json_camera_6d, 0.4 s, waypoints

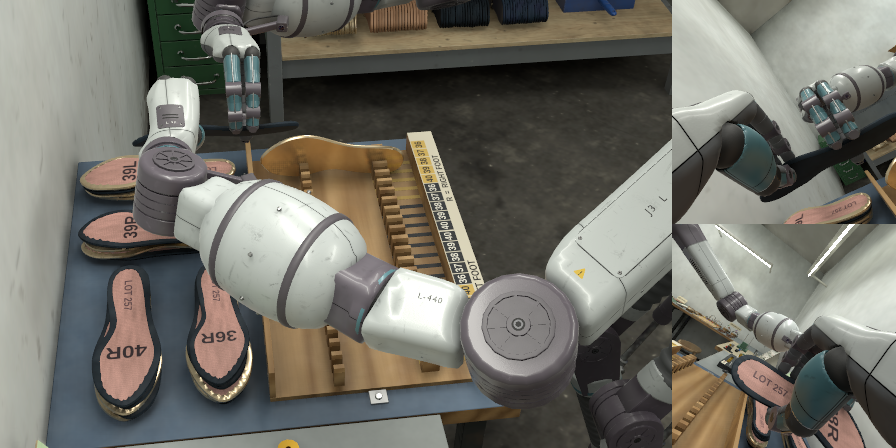R -133 -147 1412, 8 99 -9, 12 -10 -99, 50, tips 22 20 153, 30 90 154, 6 91 155. L -219 -140 1365, -13 7 99, 12 99 -6, 4, tips 21 -43 154, 30 -67 155, 6 -68 155. Base. Camera 993, 1 -75 -66
{"right": {"position": [-0.133, -0.147, 1.412], "rotation": [0.990, -0.072, 0.125, 0.117, -0.104, -0.988], "gripper": 0.050, "thumb": [0.022, 0.020, 0.153], "index": [0.030, 0.090, 0.154], "middle": [0.006, 0.091, 0.155]}, "left": {"position": [-0.219, -0.140, 1.365], "rotation": [0.983, -0.115, 0.142, 0.124, 0.991, -0.056], "gripper": 0.004, "thumb": [0.021, -0.043, 0.154], "index": [0.030, -0.067, 0.155], "middle": [0.006, -0.068, 0.155]}, "base": [0.000, 0.000, 0.000]}

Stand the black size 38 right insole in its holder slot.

{"right": {"position": [-0.133, -0.155, 1.414], "rotation": [0.988, -0.084, 0.126, 0.117, -0.105, -0.988], "gripper": 0.053, "thumb": [0.022, 0.019, 0.153], "index": [0.030, 0.092, 0.155], "middle": [0.006, 0.093, 0.155]}, "left": {"position": [-0.219, -0.140, 1.365], "rotation": [0.983, -0.115, 0.142, 0.124, 0.991, -0.056], "gripper": 0.000, "thumb": [0.023, -0.063, 0.148], "index": [0.029, -0.054, 0.151], "middle": [0.006, -0.063, 0.152]}, "base": [0.000, 0.000, 0.000]}
